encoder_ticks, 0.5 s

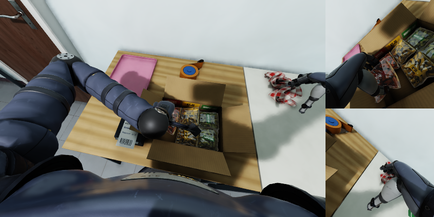R joints -14 140 -28 118 13 1 120, 450 -449 217, 0 0 -100, 100 0 0, 96, tips 15 -12 123, 21 106 124, 4 106 125, -13 107 122, -28 104 102. L joints 75 21 -101 139 34 -104 108, 337 15 128, 0 0 -100, -99 13 0, 64, tips 16 -7 124, 21 -87 125, 4 -87 125, -13 -82 122, -28 -84 109. Torso joints 693. Base. Head 7 60. Camera 116 7 607, 49 6 -87, 12 -99 0
1893,3644,1730,3391,2192,2061,3415,96,15,-12,123,21,106,124,4,106,125,-13,107,122,-28,104,102,2900,2282,902,3632,2431,868,3278,64,16,-7,124,21,-87,125,4,-87,125,-13,-82,122,-28,-84,109,693,0,0,2048,2127,2732

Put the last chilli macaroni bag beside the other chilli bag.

1893,3643,1729,3391,2192,2062,3415,96,15,-12,123,21,106,124,4,106,125,-13,107,122,-28,104,102,2881,2240,893,3624,2419,842,3297,61,15,-10,124,21,-86,125,4,-86,125,-13,-81,122,-28,-83,109,693,0,0,2048,2126,2732
